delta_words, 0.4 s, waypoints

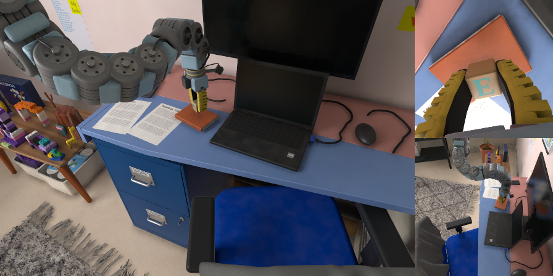R -66 575 802, 0 100 -1, 48 -1 -87, 31. Base. Camera 635, -4 68 74, 100 6 0

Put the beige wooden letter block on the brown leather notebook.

R left 13 down 27 away 8 cw 2 close 10 B500500500
